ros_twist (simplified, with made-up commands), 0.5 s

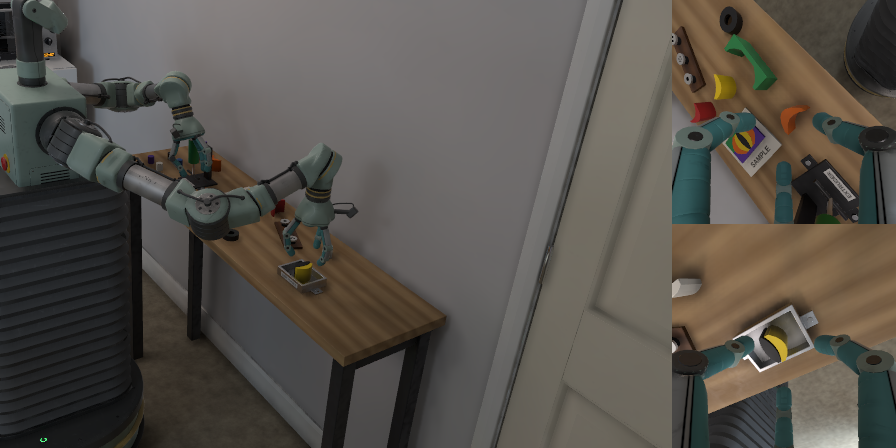R 475 -573 93, 0 4 -100, -87 -50 -2, 70, tips 0 -43 147, 38 22 147, -37 22 147. L 455 -48 104, 9 -43 -90, -94 26 -22, 66, tips 0 41 147, 35 -21 146, -35 -21 147. Base. Camera -507 -1774 971, 59 67 -46, 78 -61 11

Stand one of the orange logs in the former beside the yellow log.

right_twist: {linear: {x: 0.000, y: 0.000, z: 0.000}, angular: {x: 0.00, y: 0.00, z: 0.00}}
right_gripper: {position: 0.070}
right_thumb: {thumb_x: 0.000, thumb_y: 0.000, thumb_z: 0.000}
right_index: {index_x: 0.000, index_y: 0.000, index_z: 0.000}
right_middle: {middle_x: 0.000, middle_y: 0.000, middle_z: 0.000}
left_twist: {linear: {x: 0.008, y: -0.038, z: -0.091}, angular: {x: 0.00, y: 0.00, z: 0.00}}
left_gripper: {position: 0.067}
left_thumb: {thumb_x: 0.000, thumb_y: 0.000, thumb_z: 0.000}
left_index: {index_x: 0.000, index_y: 0.000, index_z: 0.000}
left_middle: {middle_x: 0.000, middle_y: 0.000, middle_z: 0.000}
cmd_vel: {linear: {x: 0.000, y: 0.000}, angular: {z: 0.000}}
